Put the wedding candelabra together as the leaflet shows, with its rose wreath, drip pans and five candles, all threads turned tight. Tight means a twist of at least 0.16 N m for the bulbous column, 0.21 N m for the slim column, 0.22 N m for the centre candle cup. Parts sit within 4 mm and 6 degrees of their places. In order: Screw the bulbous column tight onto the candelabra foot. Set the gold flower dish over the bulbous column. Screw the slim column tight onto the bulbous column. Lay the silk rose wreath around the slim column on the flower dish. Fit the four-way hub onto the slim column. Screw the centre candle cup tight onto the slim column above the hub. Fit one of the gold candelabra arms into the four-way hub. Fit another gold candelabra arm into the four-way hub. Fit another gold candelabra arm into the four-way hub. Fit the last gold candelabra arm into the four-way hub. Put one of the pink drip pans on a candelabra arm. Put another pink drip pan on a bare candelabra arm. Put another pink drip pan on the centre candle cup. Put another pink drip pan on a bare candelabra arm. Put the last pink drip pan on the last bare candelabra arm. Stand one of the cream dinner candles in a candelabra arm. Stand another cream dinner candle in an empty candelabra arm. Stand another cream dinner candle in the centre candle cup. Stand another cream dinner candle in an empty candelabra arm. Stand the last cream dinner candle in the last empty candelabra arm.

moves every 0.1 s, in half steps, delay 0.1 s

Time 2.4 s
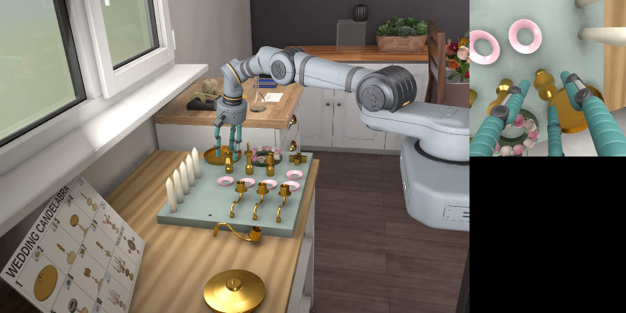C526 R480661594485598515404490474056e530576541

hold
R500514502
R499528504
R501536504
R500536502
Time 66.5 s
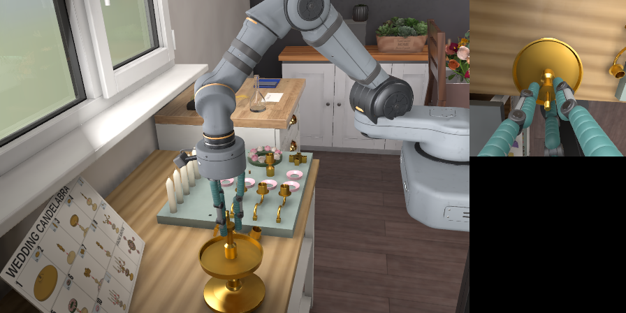C526 R485639449501600499450501587027e527527463

hold
R498500500500492498510
R498500500500478498507
R498500500500440500500
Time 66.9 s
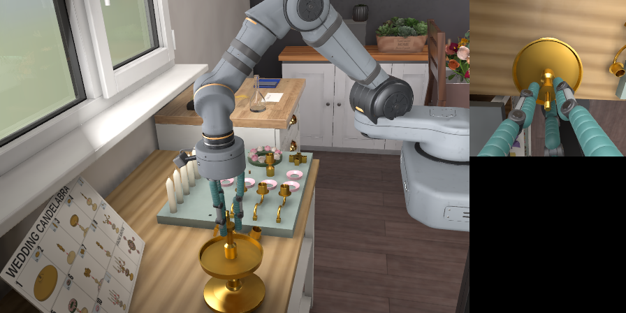C526 R485639449502600499447501585029e527527463

R502500500498402500500
R502500500498384500500
R500500500498382500500
R500500500498382500500
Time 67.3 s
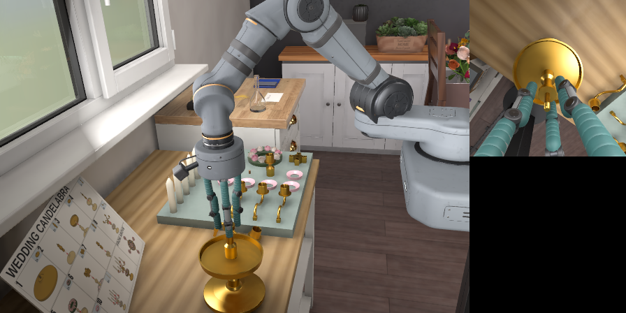C526 R485639449501600500404501528034e527528463

R500500500496382501500
R500500500496382501500
R500500500498382500500
R500500500498382500500e503508508
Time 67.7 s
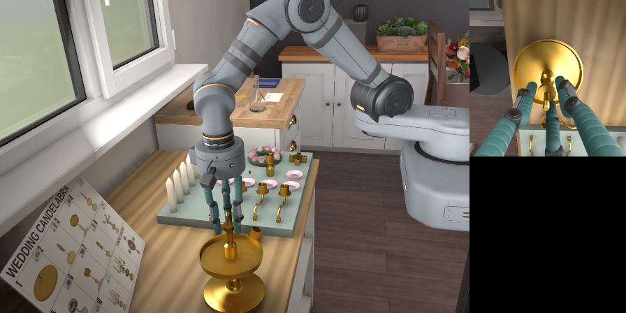C526 R485639449501600500418501443034e528528464

R500500500498384500500
R500500502496384501500
R500500500496382501500
R500500500498382500500
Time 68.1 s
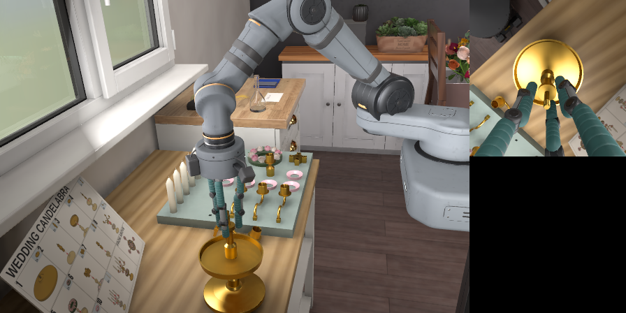C526 R485639449501600499493499400034e528529465

R500500500498382500500
R500500500498384500500
R500500500498384500500
R500500500498382500500
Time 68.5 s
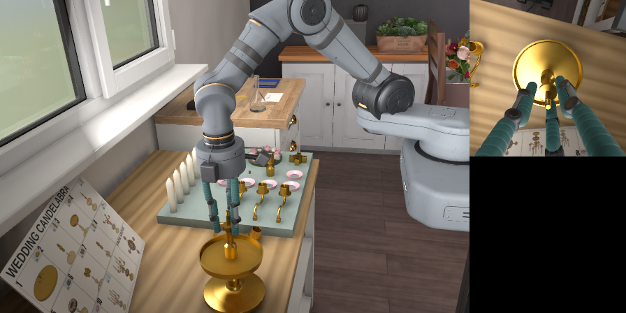C526 R485639449501600499573499432034e529529466

R500500500498382500500
R500500500498382500500
R500500500498382500500
R500500500498382500500
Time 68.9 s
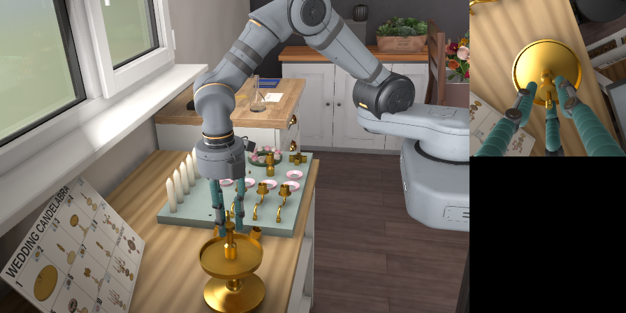C526 R485639449501600499599499514034e529530466

R500502500498384500500
R500502500498384500500
R500500500498390500500
R500498500498432500500
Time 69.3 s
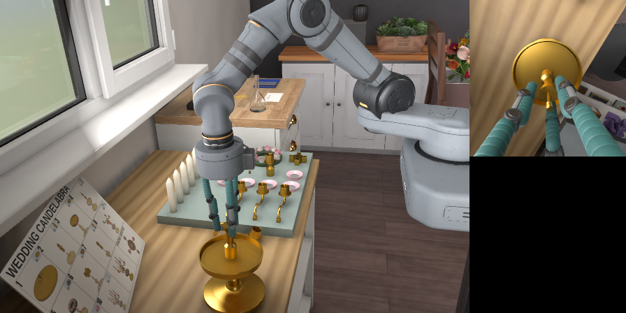C526 R485639449502600499552500585034e528530466

R500500500500476500500
hold
hold
R500500500500508500488
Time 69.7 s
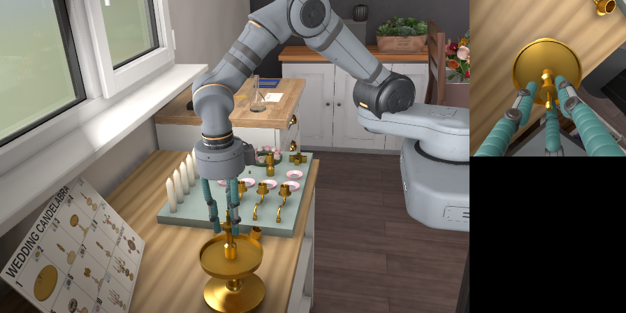C526 R485639449502600500533500594034e528531466

R500500500500524500500
R500500500502562500500
R500500500502598500500
R500500500502614500500e503500504
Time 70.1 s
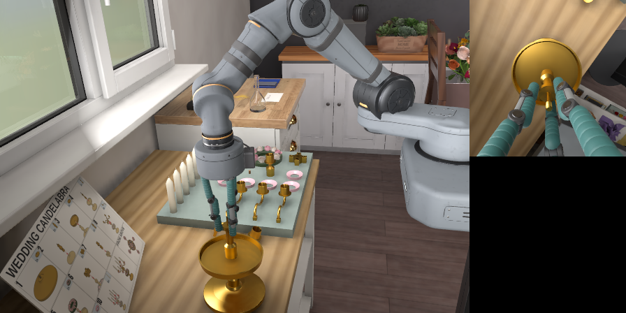C526 R485639449502600499562499578028e528530466

R498500500502618500500
R498500500502618500500
R498500498504618499500
R498500498504618499500
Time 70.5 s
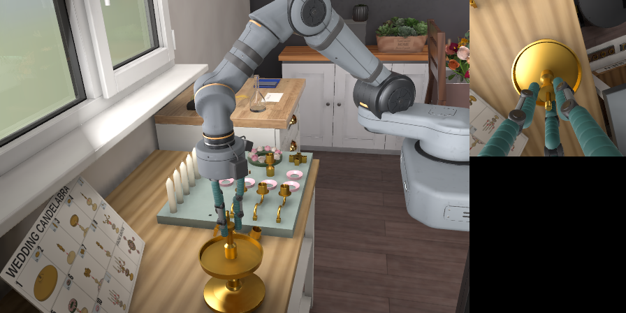C526 R485639449501600499600499501027e529530467

R498500500502618500500
R498500500502618500500
R498500498502618500500
R498500498502618500500
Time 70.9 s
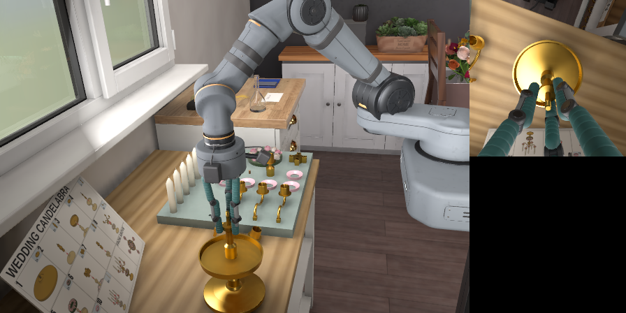C526 R485639449501600499563499422027e528529466

R498500500502618500500e500502502
R498500500502618500500
R498500500502618500500
R498500500502618500500
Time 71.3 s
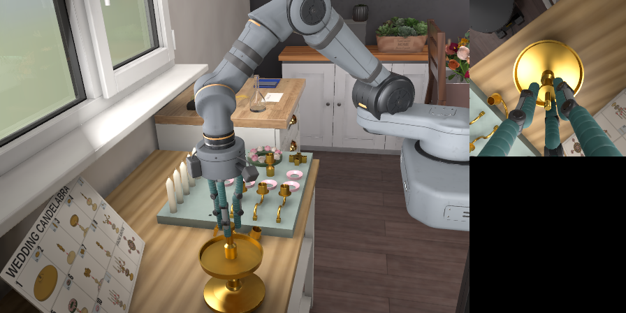C526 R485639449501600499479499402027e528529465

R498500500504618499500
R498500500504618499500
R498500500504618499500
R498500500502618500500
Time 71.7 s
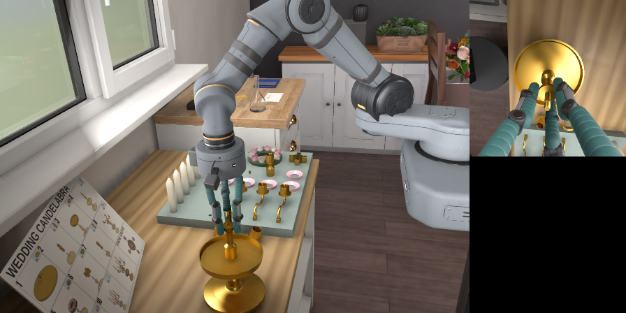C526 R485639449501600500410501456027e528528465

R498500500502618500500
R498500500504618499500
R498500500504618497500
R498500500504618499500
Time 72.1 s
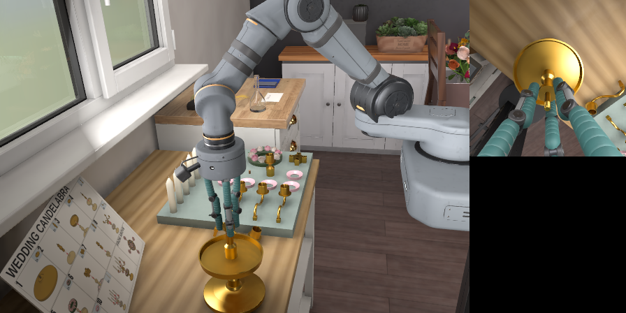C526 R485639449501600500409501542027e527528464

R498500500504610499500e500504500
R498500500502568500500
R498500500500524500500
hold
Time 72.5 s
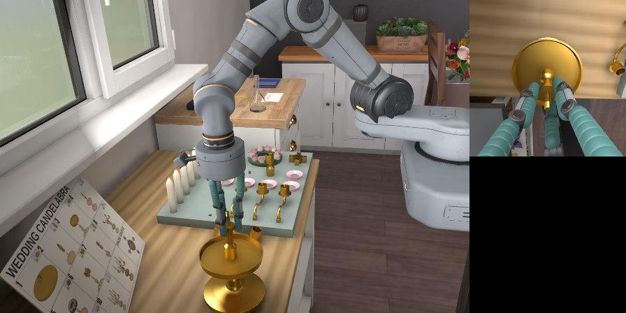C526 R485639449502600500453501588027e527528464

hold
R498500500500490500510
R498500500500476500507
R498500500498438500500
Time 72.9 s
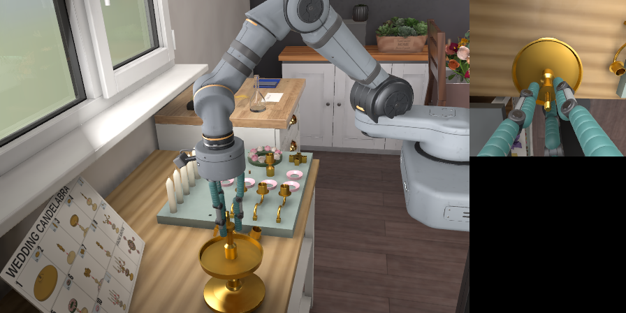C526 R485639449501600500449501586030e527528463

R502500500498402500500
R502500500498386500500
R500500500498382500500
R500500500498380500500
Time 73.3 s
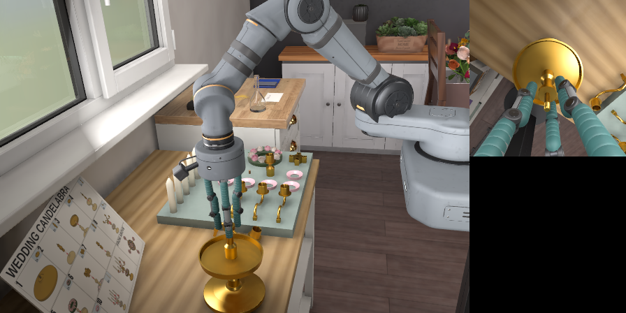C526 R485639449501600500405501530034e527528464

R500500500496382501500
R500500500496382501500
R500500500498382500500
R500500500498382500500
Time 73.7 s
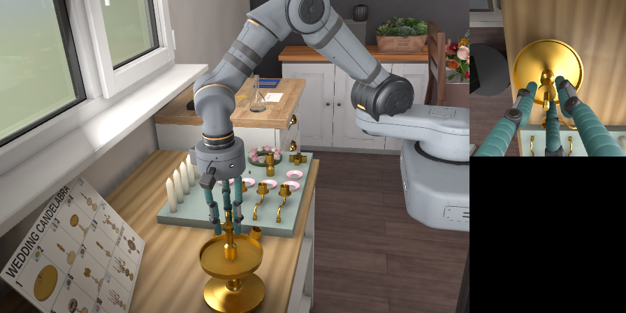C526 R485639449501600500417501444034e528529465

R500500500498382500500
R500500500498382500500
R500500500498382500500
R500500500498382500500
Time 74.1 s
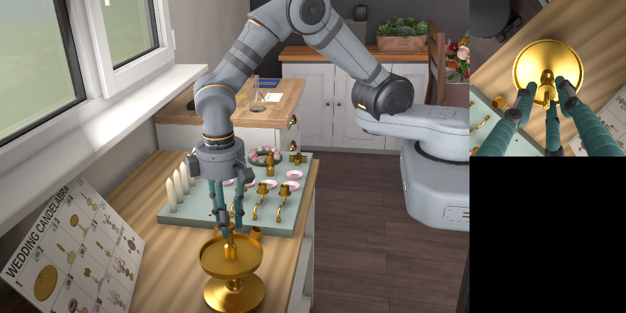C526 R485639449501600500492500400034e528529465

R500500500498382500500
R502500500498382498500
R502500500498382498500
R500500500496382501500
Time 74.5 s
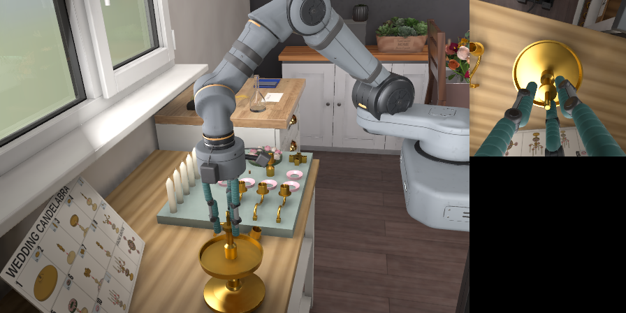C526 R485639449501600500573499432034e528529465

R498500500496382501500
R500500500498382500500
R500500500498382500500
R500500500498382500500
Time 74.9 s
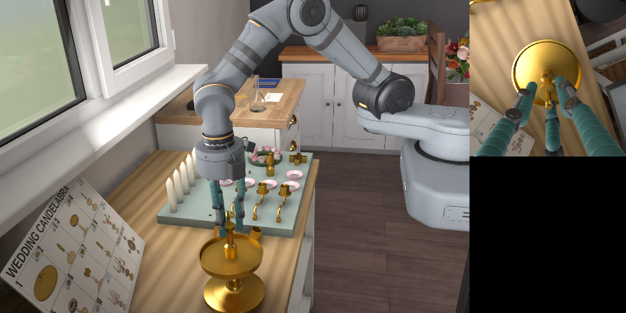C526 R485639449501600499599499515034e528530466

R500500500498382500500
R500500500498382500500
R500500500498390500500
R502500500498432500500
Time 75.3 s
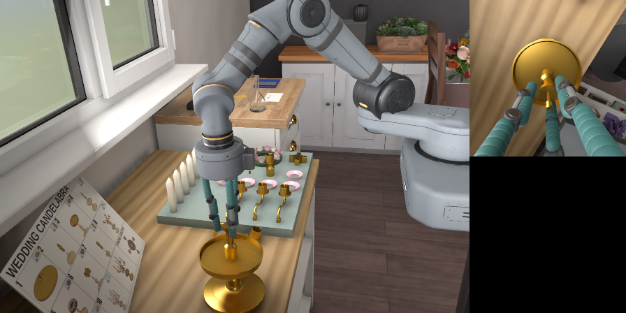C526 R485639449502600499551500586034e528530466

R500500500500476500500
R500500500
hold
R500500500500502500488
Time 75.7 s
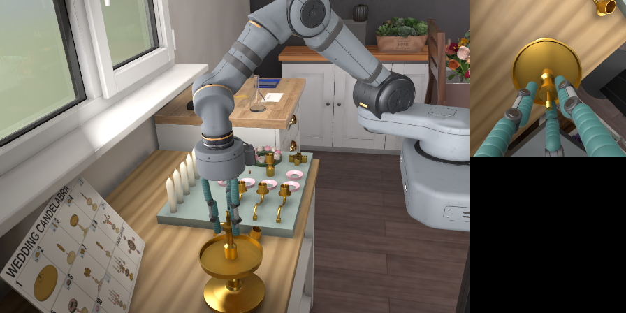C526 R485639449502600500532500595034e528530466

R500500500500508500500
R500500500500522500500
R500500500500560500500e505502507
R500500500502598500500
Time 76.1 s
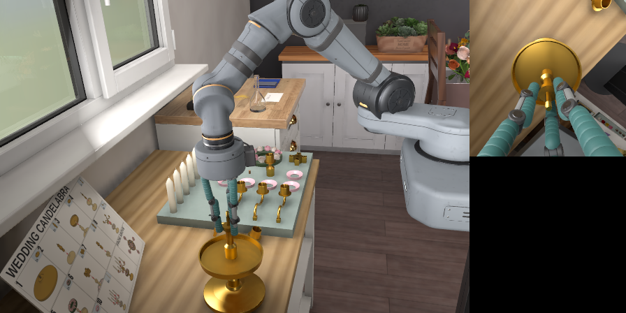C526 R485639449502600500545500589027e528530466

R500500500502616500500
R500500500502618500500
R500500500504618499500
R500500500504618499500
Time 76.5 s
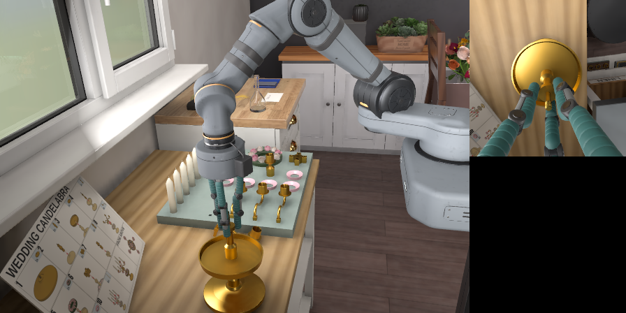C526 R485639449501600499597499524027e529530467

R500500500502618498500
R500500500502618498500
R500500498502618498500
R500500498502618500500
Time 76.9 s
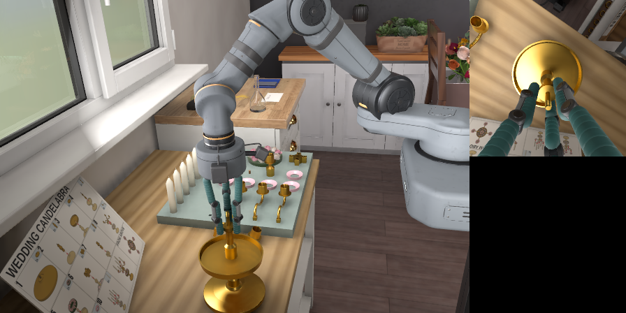C526 R485639449501600499579499439027e528530466

R500500500504618499500
R500500500502618500500e500502500
R500500500502618500500
R500500500502618500500
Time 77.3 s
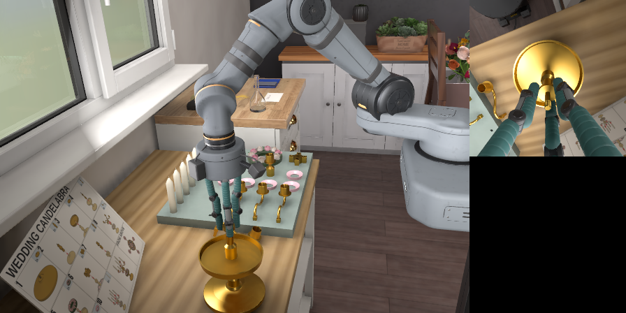C526 R485639449501600499502499400027e528529465

R498500500502620498500
R500500500504618497500
R500500500504618499500
R500500500504618499500
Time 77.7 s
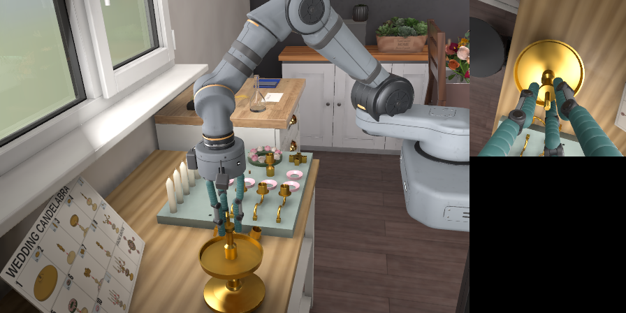C526 R485639449501600500423501436027e528529465

R500500500502618500500
R500500500504618499500
R500500500504618499500
R500500500504618499500e498504498
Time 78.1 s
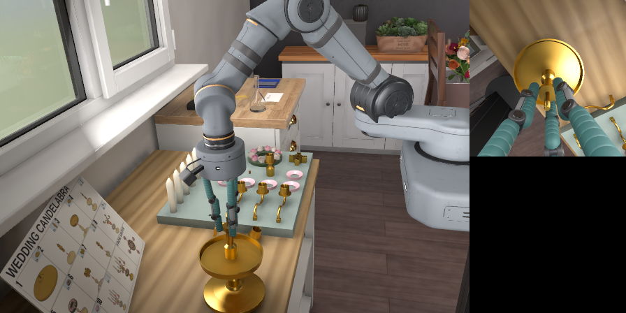C526 R485639449501600499402501520027e527528464

R500500500504618499500
R500500500502610500500
R500500500502570500500
hold
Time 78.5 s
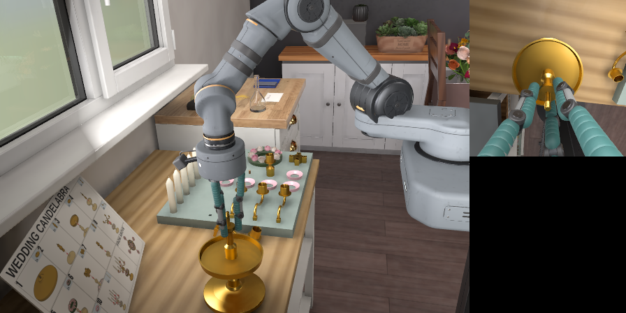C526 R485639449501600499448501586027e527528464

R500500500500504498500
hold
R500500500500500500500
hold
hold
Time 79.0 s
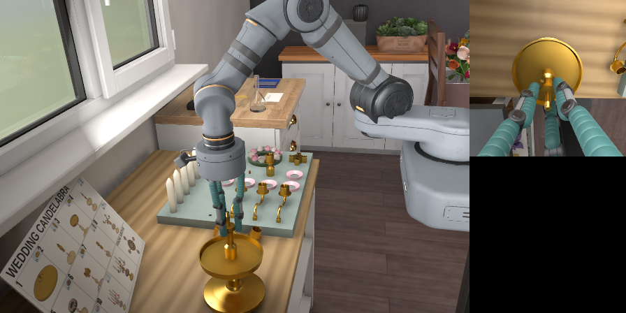C526 R485639449501600500453501588027e527528463

R500500500500492500510
R500500500500478500507
R500500500498440500500
R500500500498402500500
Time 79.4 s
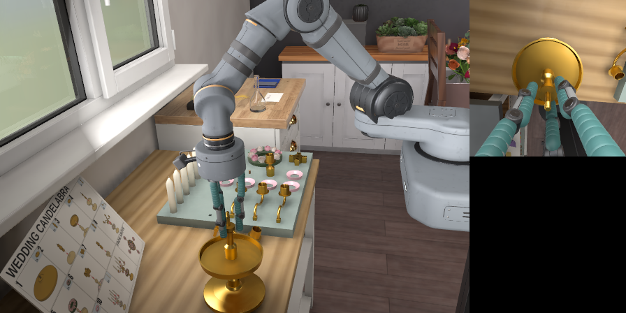C526 R485639449501600500441501581034e527528463

R500500500498384500500
R500500500498382500500
R500500500498382500500
R500500500496382501500
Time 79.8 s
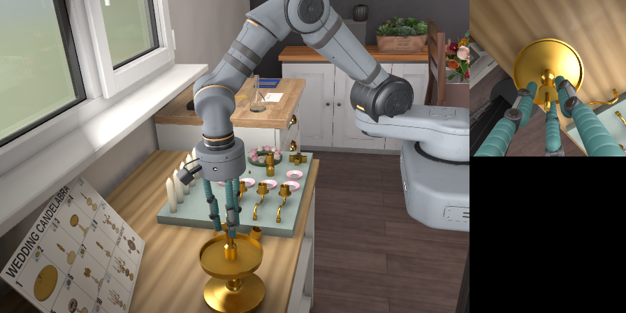C526 R485639449501600500400501508034e527528464

R500500500496382501500
R500502500498382500500
R500502500498382500500
R500500500498384500500
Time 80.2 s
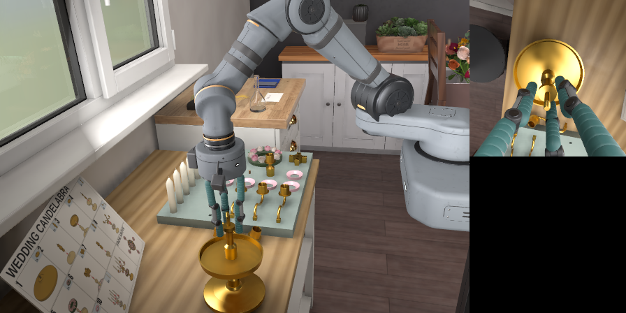C526 R485639449501600500432501426034e528529464

R500498500496384501500
R500500500496382501500
R500500500498380500500
R498500500498382500500
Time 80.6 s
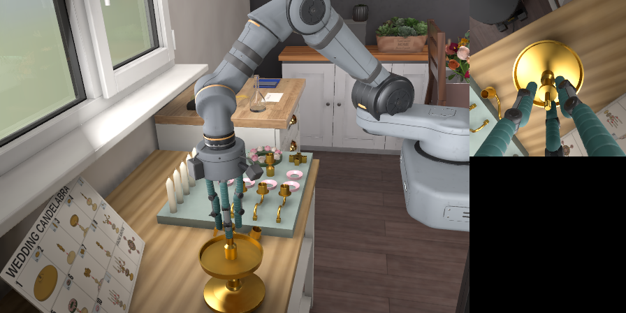C526 R485639449501600499515499401034e528529465

R500500500498382500500
R500500500498382500500
R500500500498382500500
R500500500498382500500
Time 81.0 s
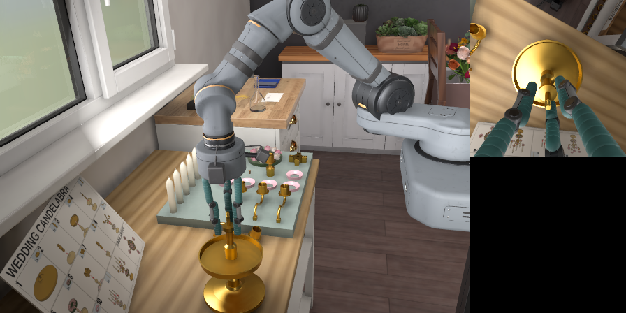C526 R485639449501600499587499450034e528530466

R500500500498382500500
R500500500498382500500
R500500500498382500500
R500500500498382500500e503508506
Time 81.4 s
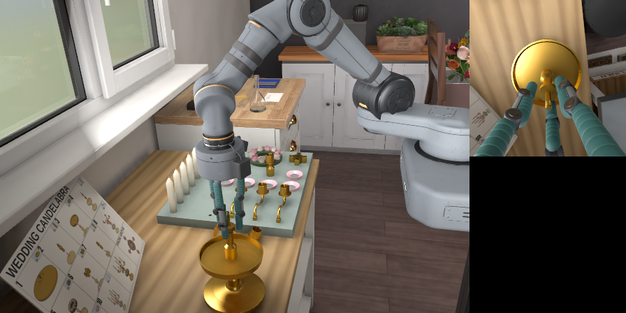C526 R485639449501600499593499536034e528530466

R500500500498382500500
R500500502498390500500
R500500500498432500500
hold
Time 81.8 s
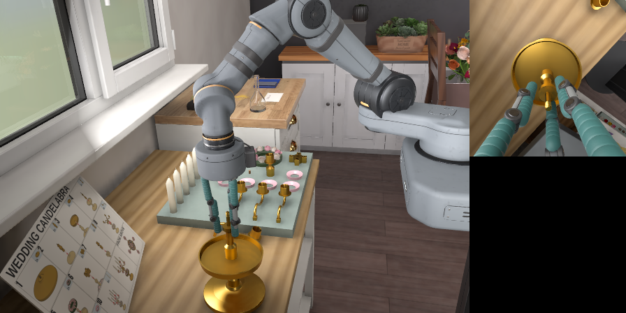C526 R485639449502600500537500593034e529531467

hold
R500500500500500500500
hold
hold
R498500500500508500488
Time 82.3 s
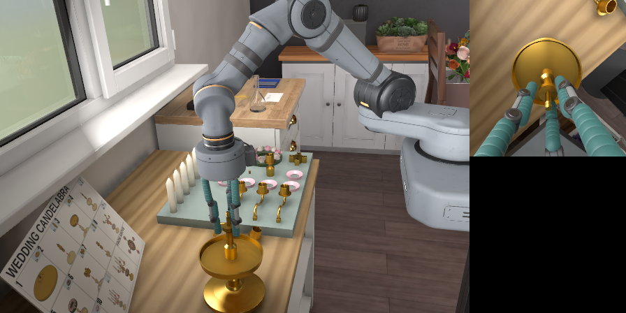C526 R485639449502600499532500595034e529531467

R500500500500522500500
R500500500502560500500
R500500500502598500500
R500500500502616500500
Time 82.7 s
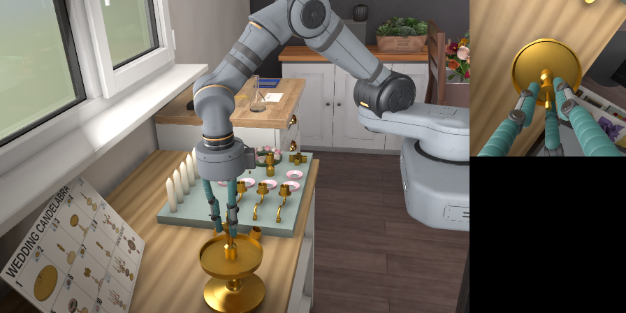C526 R485639449502600499561499579027e528531467

R500500500502618500500
R500500500504618499500
R500500500504618497500
R500500498502618498500
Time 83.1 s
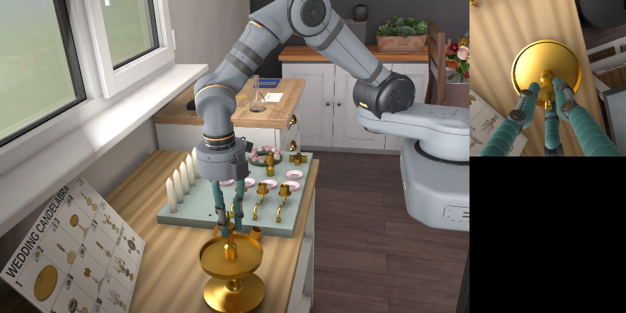C526 R485639449501600499600499502027e528530466

R500500500502618500500
R500500500502618500500
R500500498502618500500e500502500
R500500500502618498500
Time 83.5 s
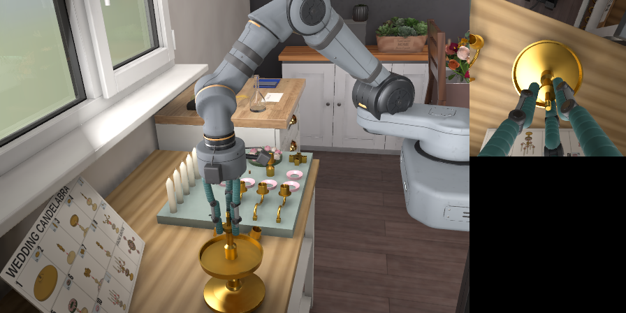C526 R485639449501600499564499423027e528529466

R498500500502618498500
R500500500502618500500
R500500500504618499500
R498500500504618499500
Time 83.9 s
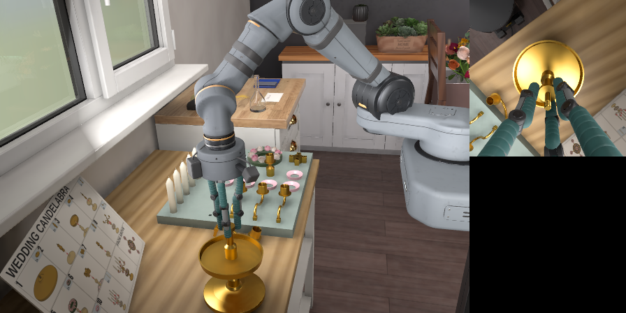C526 R485639449501600499480499402027e528529466

R500500500504618499500
R500500500502618500500
R500500500502618500500
R500500500504618499500
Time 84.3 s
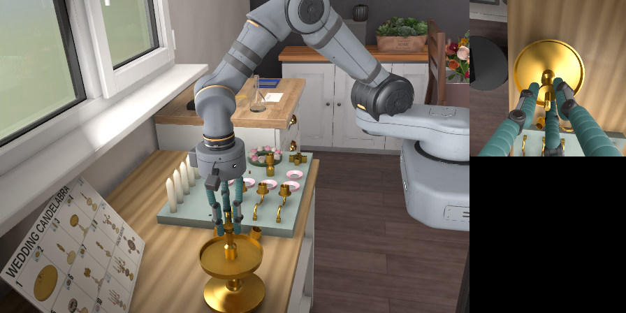C526 R485640449501600499411501455027e527529465

R500500500504618499500e500502498
R500500500504618499500
R500500500502618500500
R500500500502618498500
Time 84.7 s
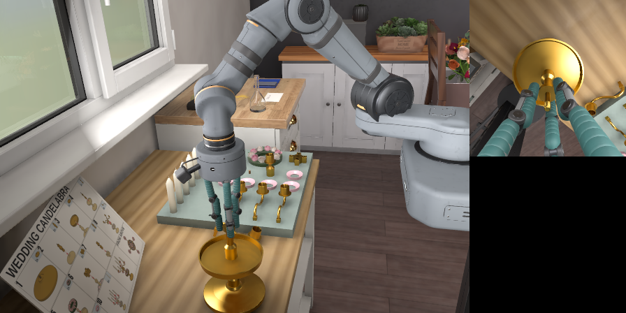C526 R485640449501600500409501541027e527528464

R500500500502610498500
R500500500502568500500
R500500500502524500500
hold
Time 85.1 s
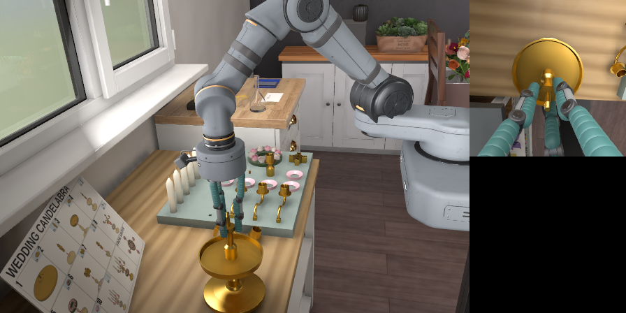C526 R485640449501600499451501587027e527528464

hold
R500500500500492500510
R500500500500478500507
R500500500500442500500
